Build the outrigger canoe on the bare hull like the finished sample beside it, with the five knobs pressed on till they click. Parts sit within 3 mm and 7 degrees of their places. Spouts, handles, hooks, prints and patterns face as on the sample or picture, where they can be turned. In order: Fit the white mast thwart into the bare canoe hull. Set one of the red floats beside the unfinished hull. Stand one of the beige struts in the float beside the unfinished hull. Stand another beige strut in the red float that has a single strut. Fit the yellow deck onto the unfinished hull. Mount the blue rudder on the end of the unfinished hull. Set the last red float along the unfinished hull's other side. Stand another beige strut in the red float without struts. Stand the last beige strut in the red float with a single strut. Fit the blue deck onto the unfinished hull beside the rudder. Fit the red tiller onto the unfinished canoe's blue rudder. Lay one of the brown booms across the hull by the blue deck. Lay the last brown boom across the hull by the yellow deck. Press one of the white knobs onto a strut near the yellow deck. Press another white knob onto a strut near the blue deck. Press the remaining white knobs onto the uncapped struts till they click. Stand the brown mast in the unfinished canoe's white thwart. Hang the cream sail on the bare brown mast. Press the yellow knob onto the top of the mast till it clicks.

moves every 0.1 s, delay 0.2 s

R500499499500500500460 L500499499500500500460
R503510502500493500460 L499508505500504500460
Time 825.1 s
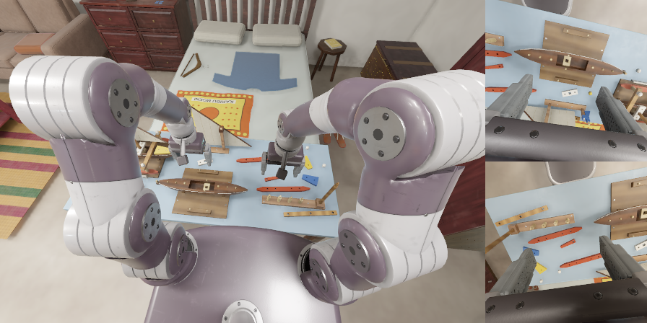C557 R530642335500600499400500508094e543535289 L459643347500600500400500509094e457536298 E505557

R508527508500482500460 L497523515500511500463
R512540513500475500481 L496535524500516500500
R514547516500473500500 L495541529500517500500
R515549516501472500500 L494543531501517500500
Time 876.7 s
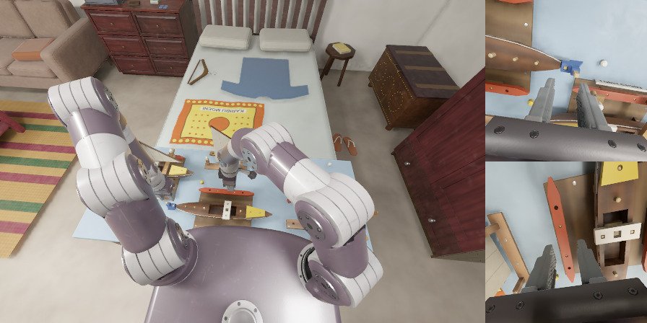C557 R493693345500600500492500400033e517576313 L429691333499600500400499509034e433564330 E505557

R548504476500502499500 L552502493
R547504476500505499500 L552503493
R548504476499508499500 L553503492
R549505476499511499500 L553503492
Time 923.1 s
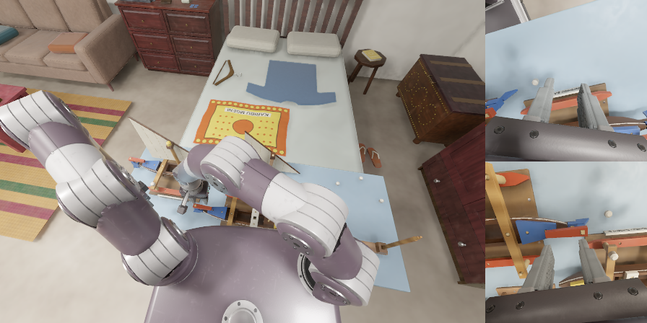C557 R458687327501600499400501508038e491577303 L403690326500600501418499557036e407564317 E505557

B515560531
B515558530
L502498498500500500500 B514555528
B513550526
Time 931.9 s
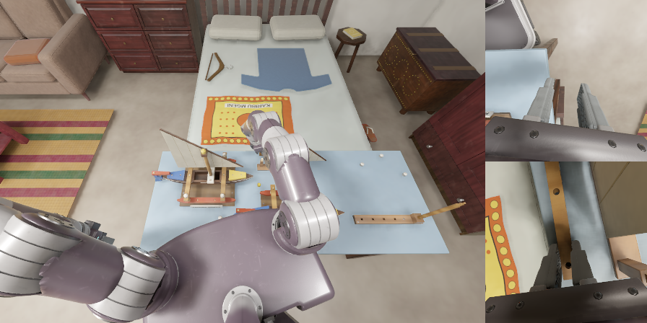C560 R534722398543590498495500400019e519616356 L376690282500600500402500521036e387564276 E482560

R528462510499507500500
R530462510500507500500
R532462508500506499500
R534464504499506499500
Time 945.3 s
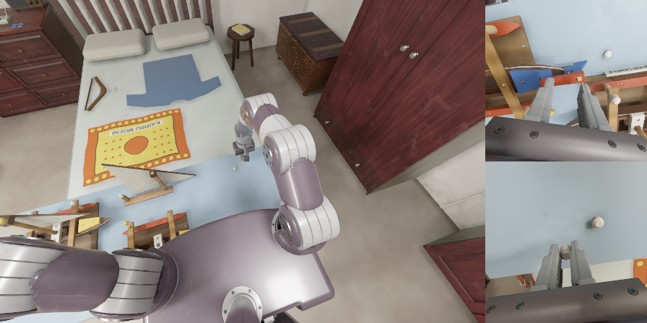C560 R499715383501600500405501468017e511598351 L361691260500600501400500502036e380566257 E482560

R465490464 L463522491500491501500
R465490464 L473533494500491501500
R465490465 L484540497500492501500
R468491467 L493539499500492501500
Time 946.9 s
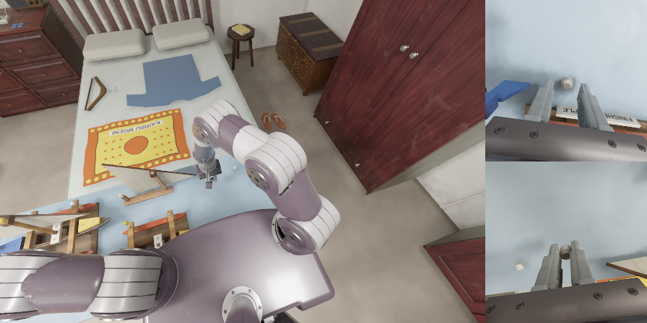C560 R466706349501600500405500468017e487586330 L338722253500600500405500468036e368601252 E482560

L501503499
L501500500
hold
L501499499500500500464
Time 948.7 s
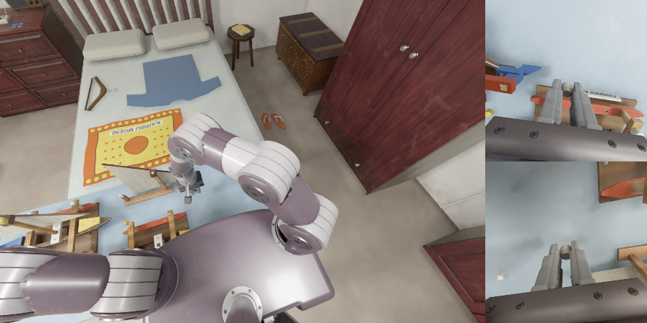C560 R448701332501600501405501468017e477583316 L339700254499600499405499468017e373581253 E482560

R468492468 L537487533
R472495472 L539498535
R476499476 L540504536
R482504482 L540507537
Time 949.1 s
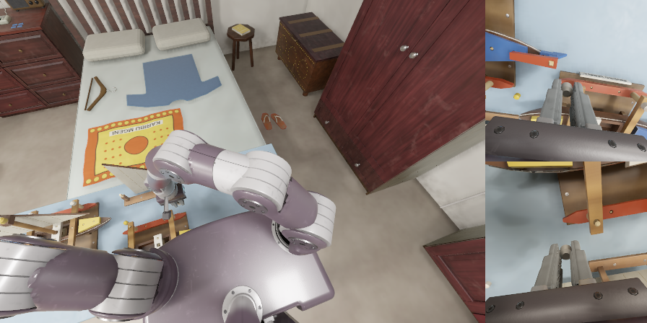C560 R432698316501600501405501468017e469584303 L353688267499600499405499468017e382566264 E482560

R490508489 L540508536501500500500
R496505495 L540508536
R500501498 L540510535
L536511532
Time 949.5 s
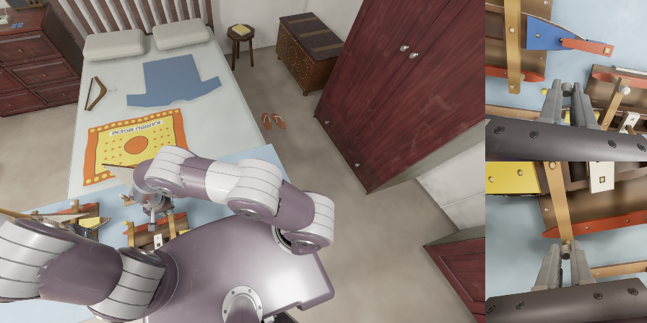C560 R425700310501600500405501468017e467588299 L370691283499600499405499468017e388566279 E482560

L531513527
L523515518
L515515510
L508509504
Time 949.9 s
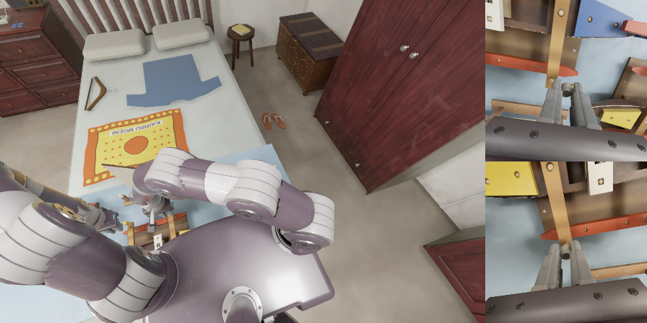C560 R425700309501600500405501468017e466588299 L383696296500600500405500468017e393571290 E482560

hold
hold
R502503499 L502503499
R502506499 L502507500
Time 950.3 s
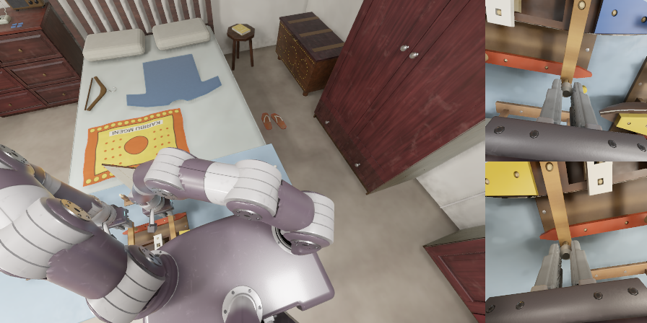C560 R425700309501600500405501468017e466588299 L386700298500600500405500468017e393573292 E482560

R501506499 L501506500
R501504499 L501504500
R501504499 L501504499
R501504499 L501503499
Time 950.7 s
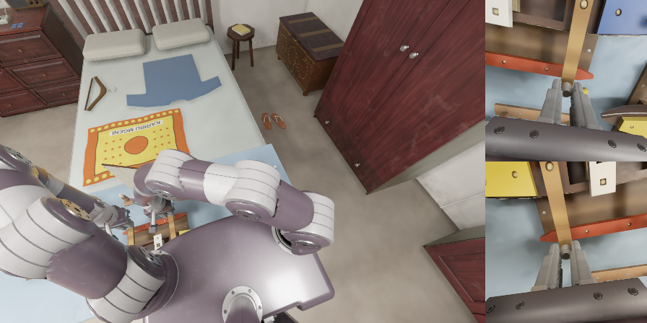C560 R425703309501600500405501468017e466590299 L386702298500600500405500468017e393576292 E482560

L501502499
R501499500 Le509503494
Le510502494
Le510502494
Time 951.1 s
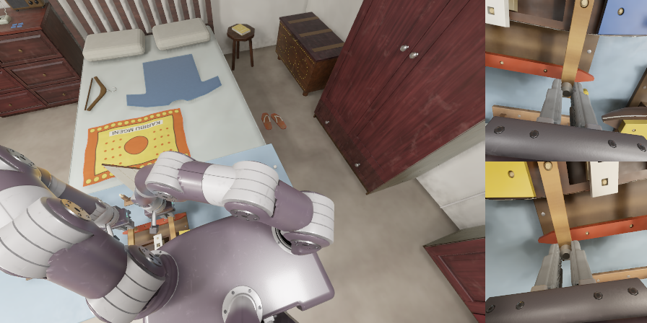C560 R425704309501600500405501468017e466591299 L386704298500600500405500468017e393577293 E482560

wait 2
R501504499
R501508499 L501500500
R501509500 L501504500
R503512500 L501510499
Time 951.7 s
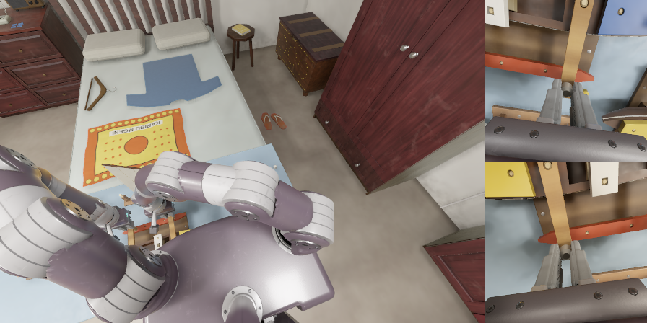C560 R425705309501600500405501468017e465592299 L386704298500600500405500468017e393577293 E482560

R503516499 L501513499
R503520499 L501517499
R503520500 L501518500
hold
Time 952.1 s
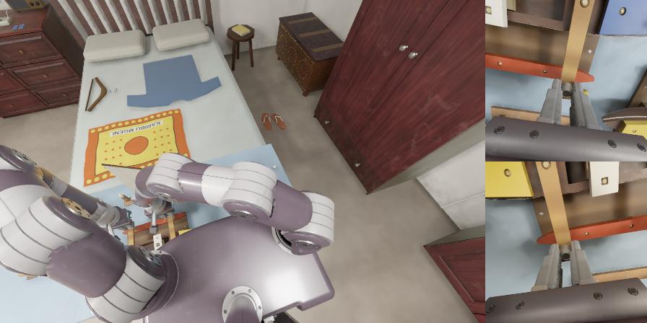C559 R422706310500600501405500468017e463594300 L384705299498600501405498468017e389579295 E482560

hold
hold
L501518499
R503519500 L501516499
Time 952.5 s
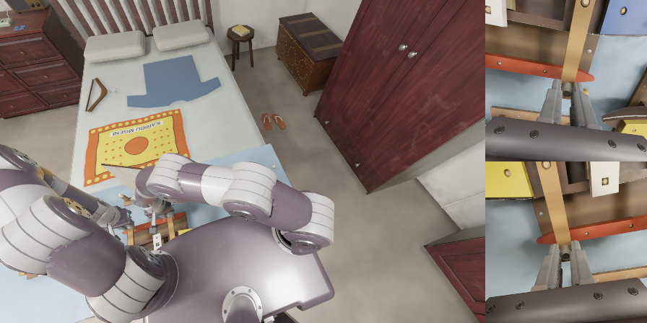C559 R422705310499600501405500468017e462594301 L384705300498600501405498468017e389579295 E482560

R503510500 L501509499
R503501500499500498513 L501501499499500498513
R502499500 L501500500
L501499500
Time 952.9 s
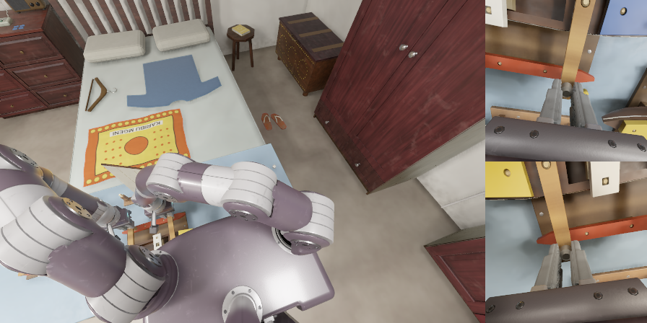C559 R423705310500600501405500468017e463593300 L385705299498600501405498468017e390578295 E482560

hold
R503496498
R502485499 L502499499
R504475502 L501498499
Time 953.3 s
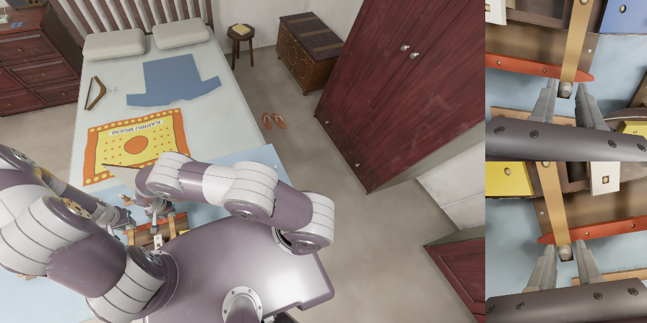C560 R425705309501600500405501468030e465592299 L386705298500600500405500468030e392578293 E482560

R517473509 L501487500
R530477516500500500506 L505475503
R540488521 L517472512
R545500525 L530477521499500500506
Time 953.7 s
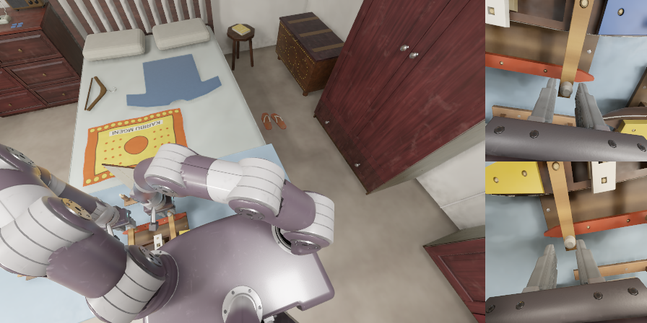C560 R430695312501600500405501468031e471580302 L387701298500600500405500468030e395572293 E482560

R547507526 L538490528
R546510526 L541501532
R545511526 L542507533500500500500
R546511525 L543510533
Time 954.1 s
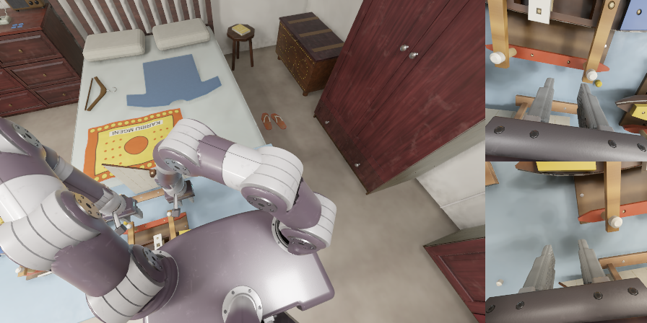C560 R448695323500600499405500468036e478576311 L400694308499600499405499468036e406568304 E482560

R547511524 L543510533
R546511525 L543510533
R542510523 L539509532
R538509521 L535508530
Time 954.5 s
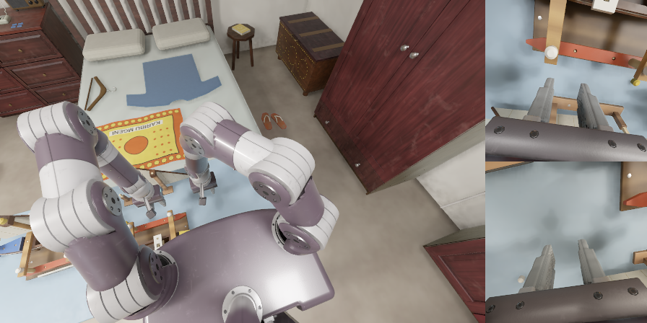C560 R465700332500600499405500468036e485577319 L416698320499600499405499468036e419571314 E482560

R532507518 L530507525
R525506512 L522505517
R519505509 L511501510
R517504509 L503499504
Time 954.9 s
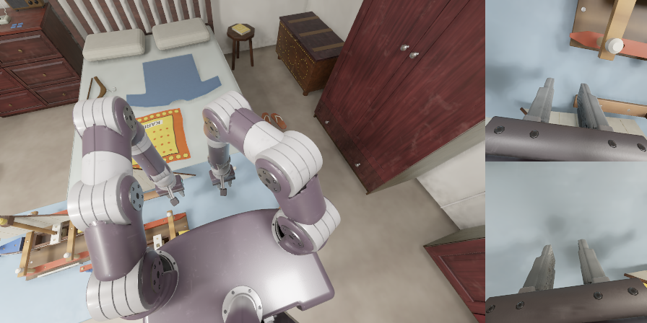C560 R481704342500600499405500468036e493579329 L432703331500600499405499468036e433576323 E482560

R516503509
R515503509
R510502505
hold
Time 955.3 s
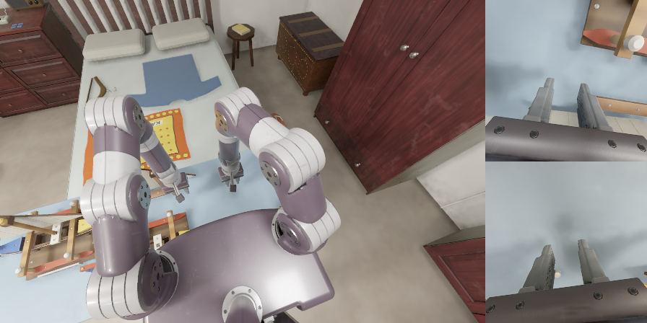C560 R490706347500600499405500468036e500581334 L434703334500600500405500468036e435577324 E482560

hold
hold
hold
L501500499
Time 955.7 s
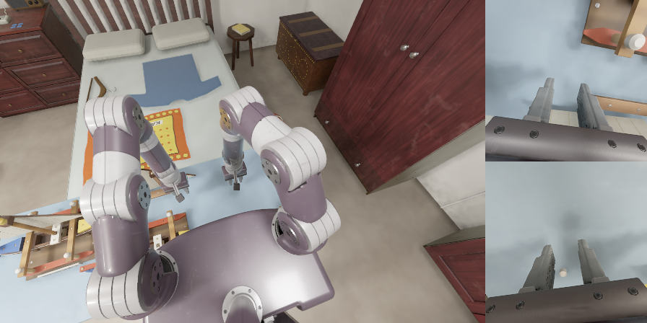C560 R491706347500600499405500468036e500581335 L434703334500600500405500468036e435576324 E482560

R500500500
hold
hold
hold
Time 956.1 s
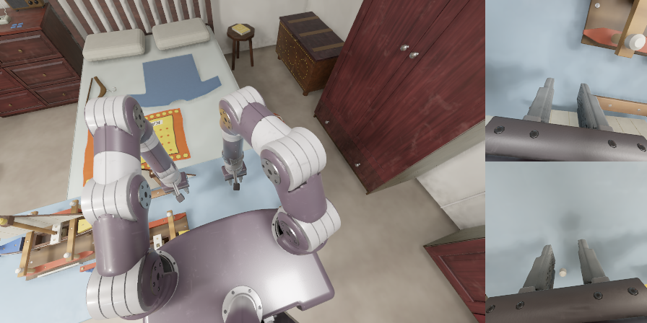C560 R491706348501600499405500468036e500581335 L434703334500600500405500468036e435577324 E482560

R513503506 L513503508500500499500
R527506514 L525506517
R536508520 L533509524500500501500
R543509524 L539510529
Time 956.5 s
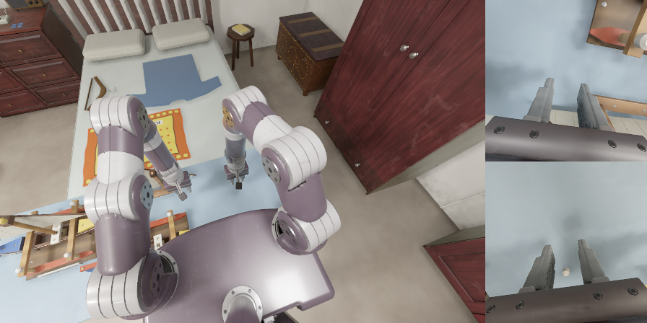C560 R496707350501600499405500467036e502582337 L439704336501600500405501468036e438577326 E482560

R547510526 L542510532
R547511526 L542510532
R546511526 L542511531
R547510526 L543511531
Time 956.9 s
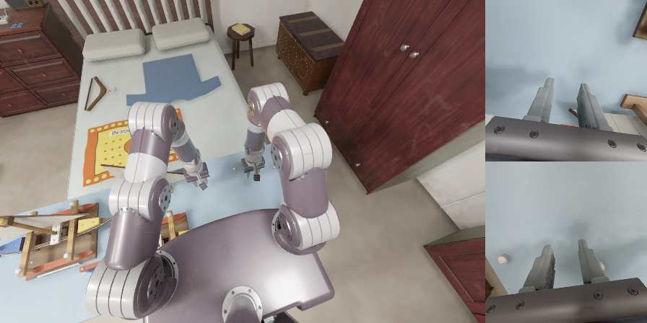C560 R515713362500600499405499468036e519587347 L457710350499600499405499468036e454586328 E482560

R545509524 L543511531
R541508523 L543511531
R533507519 L540511530
R524505513 L536509527
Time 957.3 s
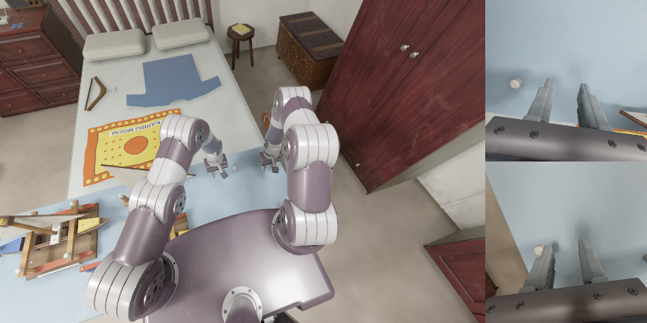C560 R534717373499600499405499467036e535594352 L476715364499600499405499468036e466599329 E482560

R514502507 L529507521
R505500502 L521505515
R500499500 L512503509
L505501503
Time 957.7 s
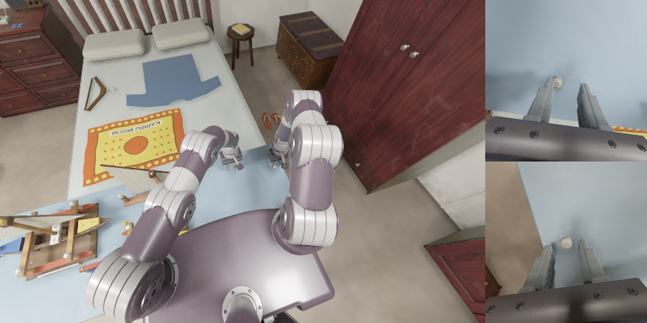C560 R541719377500600499405499468036e540596353 L489719374500600499405500468036e471613327 E482560

hold
hold
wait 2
L499499498
R499498498 L498499498
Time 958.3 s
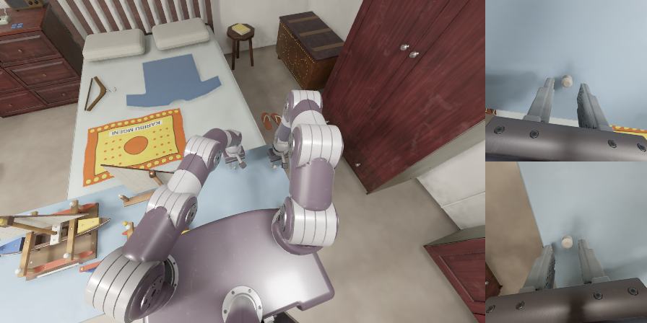C560 R541719377500600499405500468036e540596353 L490719375500600500405500468036e472615327 E482560

hold
L499499499501500500500
L499499499
hold
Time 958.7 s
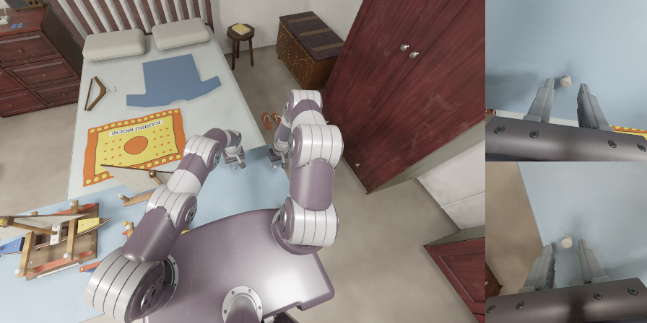C560 R541719377500600499405500468036e540596353 L490719375500600500405500468036e472614327 E482560

R499500499 L499501499
R499507499 L499507499
R499513499 L499512498
R499514499 L500513498
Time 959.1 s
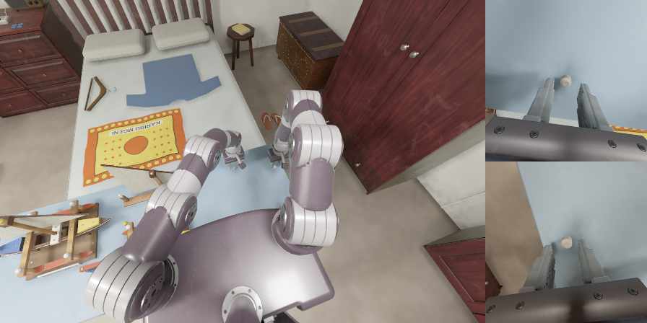C560 R541720377500600499405500468036e540596353 L490720375500600501405501468036e472614327 E482560

R499512498 L500512499500500500500
R500507499500500500500 L500508499
R500503499 L499503499
L499500499
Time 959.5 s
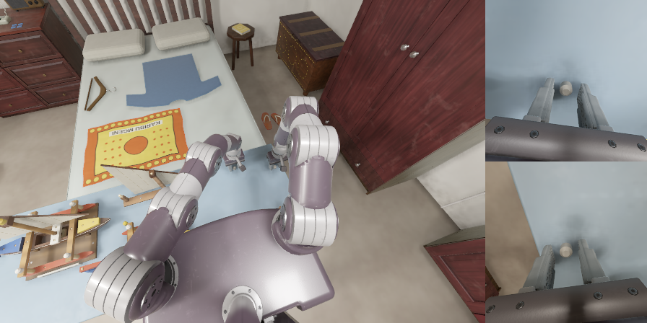C560 R541726377500600499405500468036e540602353 L490726375500600500405500468036e472621326 E482560

R499499499
R499498499500500500464 L500499498500500500464
L500499499
hold
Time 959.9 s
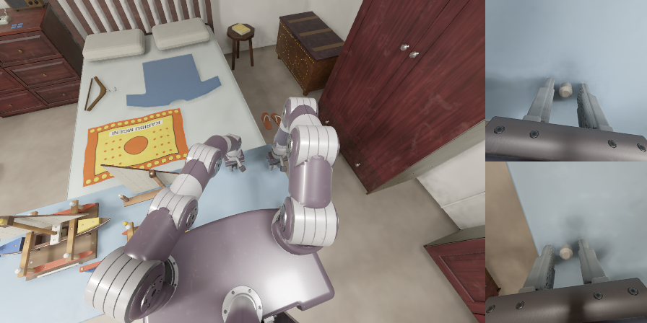C560 R541726377500600499405500468031e540603354 L490726375500600500405500468031e472623326 E482560

hold
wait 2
R497490497500501500500 L496488496500501500500
R492482494500502500500 L492477492500503500500
R482482486500502500500 L483471484500504500500
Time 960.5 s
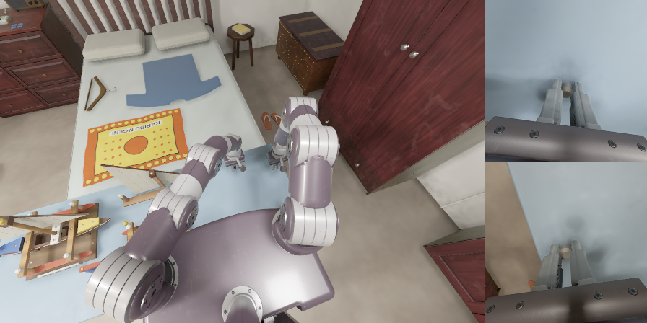C560 R541726377500600499405499468017e539602353 L490726375500600500405500469017e472620327 E482560

R474486479500503500500 L474470475500504500500
R472491478500503500500 L467470470499504500500
R474495479500503500500 L465471468499505500500
R479497483500503500500 L464473467499505501500
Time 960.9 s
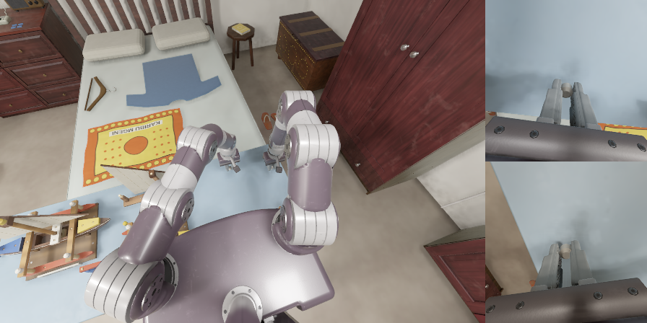C560 R533719370500600499404500472017e532594351 L481714368501600501403501474017e467597328 E482560

R486497488500502501500 L464474466499505501500
R493498493 L464475466499505500500
R497499498500501500500 L464475467499504500500
L466477469499504501500
